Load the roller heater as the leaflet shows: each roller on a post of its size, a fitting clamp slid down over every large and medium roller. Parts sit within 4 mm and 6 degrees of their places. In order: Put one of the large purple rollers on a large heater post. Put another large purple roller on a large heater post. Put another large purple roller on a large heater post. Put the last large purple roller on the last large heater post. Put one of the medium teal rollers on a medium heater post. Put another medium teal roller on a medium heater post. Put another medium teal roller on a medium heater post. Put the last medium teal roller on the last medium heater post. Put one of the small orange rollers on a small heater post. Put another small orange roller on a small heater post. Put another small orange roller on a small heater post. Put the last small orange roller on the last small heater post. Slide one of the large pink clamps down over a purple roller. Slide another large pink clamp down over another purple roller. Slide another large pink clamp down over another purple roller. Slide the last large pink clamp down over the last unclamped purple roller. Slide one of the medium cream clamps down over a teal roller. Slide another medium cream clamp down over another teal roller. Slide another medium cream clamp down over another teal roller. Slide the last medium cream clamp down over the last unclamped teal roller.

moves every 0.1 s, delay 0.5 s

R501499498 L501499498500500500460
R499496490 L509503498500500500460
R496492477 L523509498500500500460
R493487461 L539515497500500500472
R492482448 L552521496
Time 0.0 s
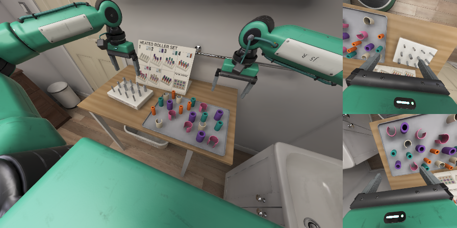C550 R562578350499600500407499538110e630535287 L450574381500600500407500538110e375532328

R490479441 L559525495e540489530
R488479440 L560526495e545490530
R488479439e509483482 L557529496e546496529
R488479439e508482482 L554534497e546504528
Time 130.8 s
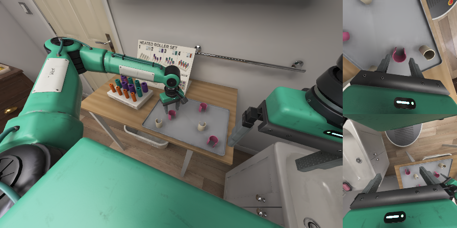C550 R547553274499600500407499538110e639511264 L503620359500600500409500458054e413542356

L501508498500497500500
L502517498500494500500
L501521499e507508503
L500518499
L500510499
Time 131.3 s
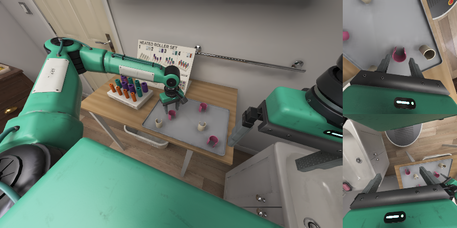C550 R547553274499600500407499538110e639511264 L503621360500600500409500458054e413543356

hold
L500499499
hold
hold
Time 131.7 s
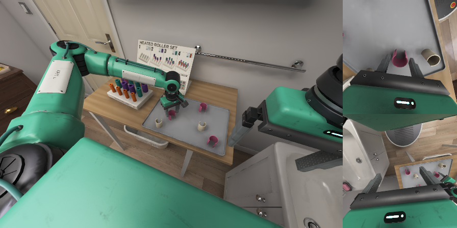C550 R547553274499600500407499538110e639511264 L503628359500600500411500453054e414545356

hold
L500499499500500500485
hold
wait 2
L500494499
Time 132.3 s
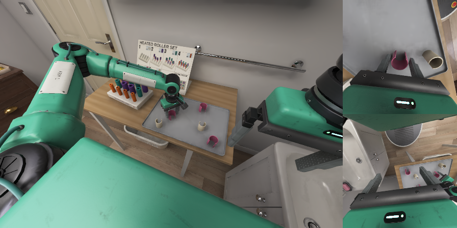C550 R547553274499600500407499538110e639511264 L503630359500600500411500454054e415546357

L500484499500500500495
L500473499
L499465498
L496458502500502500500e494480495
L491452508500505500500
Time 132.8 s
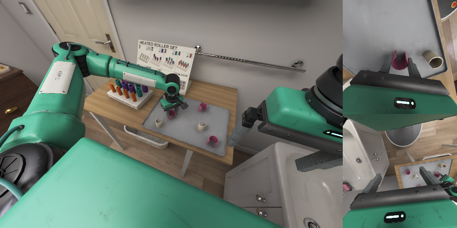C550 R547553274499600500407499538110e639511264 L503630359500600500411500454043e415546357

L483457519500510500500
L472469531500517501500
L464481539500522501500
L460490543500523500500e475504488
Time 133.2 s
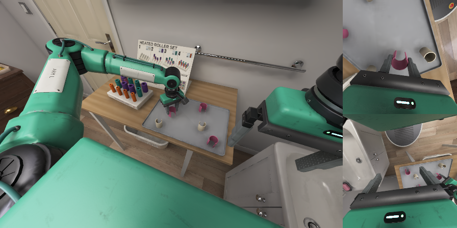C550 R547553274499600500407499538110e639511264 L503618359500600500411500454043e412540355

L460495544501523500500e479503489
L460496543501524500500
L461495543501524501500
L460496544501524501500
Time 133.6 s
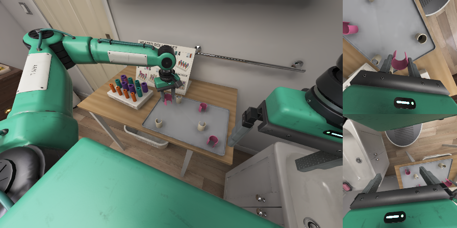C550 R547553274499600500407499538110e639511264 L496603368500600500405500468043e405536352

L462498543501524500500e496503498
L464502540501523500500e498502499
L471505532501519501500
L481509520501514501500
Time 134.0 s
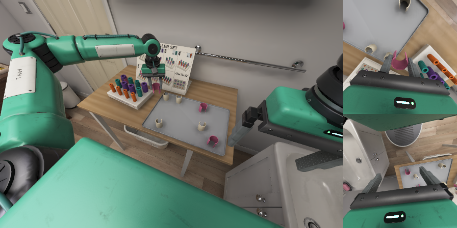C550 R548553274499600500407499538110e639511264 L477600389501600499400501507043e394539345

L491509510501508501500
hold
L501499499500501500500
hold
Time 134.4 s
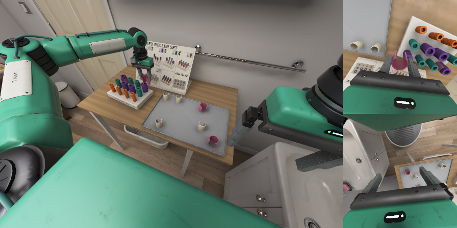C550 R548553274499600500407499538110e639511264 L460600407501600500408501540043e392540344

hold
L502502499
L503504500
L502504500
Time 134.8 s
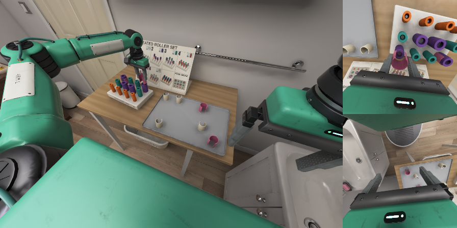C550 R548553274499600500407499538110e639511264 L456603411500600500413500548043e392541344

L501504499
L500506498
L500509498
L501515499
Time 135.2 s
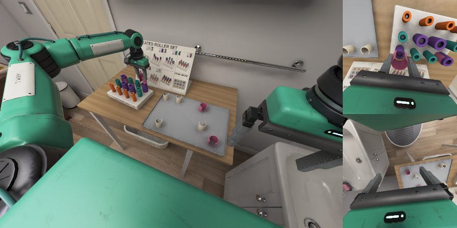C550 R548553274499600500407499538110e639511264 L457603411500600500413500549043e392541345

L501521499
L500524499
L500523499
L501519499e503505502
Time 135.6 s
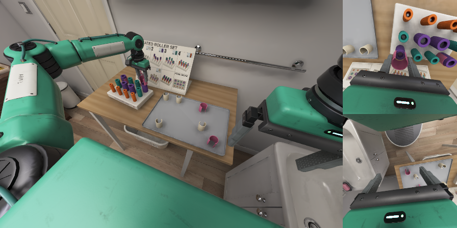C550 R548553274499600500407499538110e639511264 L457606411500600500413500549043e392542345

L501513499e504503503
L500507498e503501502
hold
hold
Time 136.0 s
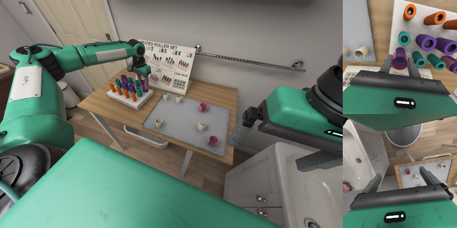C550 R548553274499600500407499538110e639511264 L457615411500600500413500549043e393546346

L500501499500500500500
L500499499
hold
hold
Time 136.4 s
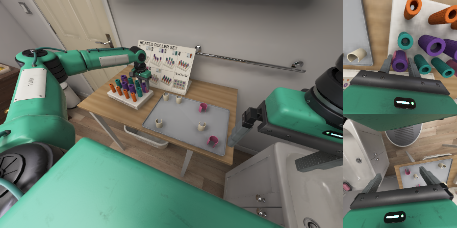C550 R548553274499600500407499538110e639511264 L457621411500600500413500549043e393548346

hold
L500499499500500500511
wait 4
L501493499
L501485498
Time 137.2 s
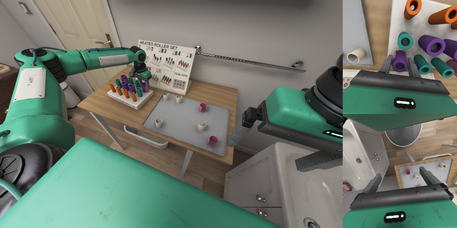C550 R548553274499600500407499538110e639511264 L457621411500600500413500549054e393548346

L501476498
L501470498
L515469493500499500500
L532472485500497500500e514486507
L547482480500495500500
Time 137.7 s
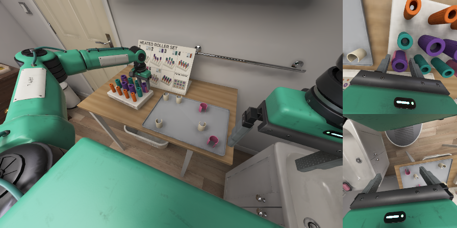C550 R548553274499600500407499538110e639511264 L457621411500600500413500549054e393547346

L555493477500492500500
L558500475500491500500
L558501475500490500500e538494517
L558502475500489500500
